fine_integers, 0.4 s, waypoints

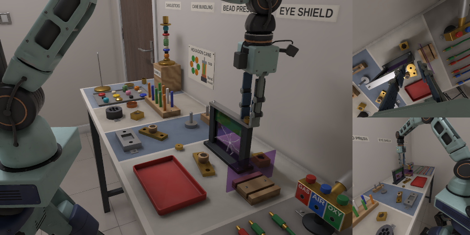R 599 45 176, 0 0 -100, 20 -98 0, 42. Base. Camera 399 -592 461, 1 91 -41, 100 -2 -1
59935,4458,17559,-31229,-3160,7,4175,0,0,0

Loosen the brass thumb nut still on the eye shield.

59857,4632,17576,-31188,-3558,-2,74,-9,1,0
